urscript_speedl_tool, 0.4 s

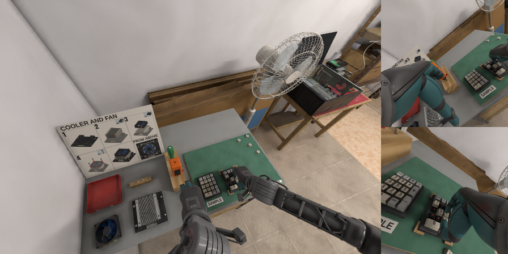R 223 751 224, 1 100 -5, -20 5 98, 10, tips 17 30 106, 17 66 109, 7 43 75, -10 41 66. L 16 552 89, 0 100 0, 23 0 -97, 96, tips 15 12 123, 21 -106 124, 4 -106 125, -13 -107 122. Base. Camera 800, 0 81 59, 100 0 0

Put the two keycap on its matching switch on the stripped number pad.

speedl(in_tool([-0.043, -0.053, 0.002, -0.10, 0.18, 1.65]), a=5) # right
rq_move(230) # right
set_thumb([0.000, 0.000, 0.000]) # right
set_index([0.000, 0.000, 0.000]) # right
set_middle([0.000, 0.000, 0.000]) # right
set_ring([0.000, 0.000, 0.000]) # right
speedl(in_tool([0.000, 0.000, 0.000, 0.00, 0.00, 0.00]), a=5) # left
rq_move(0) # left
set_thumb([0.000, 0.000, 0.000]) # left
set_index([0.000, 0.000, 0.000]) # left
set_middle([0.000, 0.000, 0.000]) # left
set_ring([0.000, 0.000, 0.000]) # left
set_base([0.000, 0.000, 0.000])
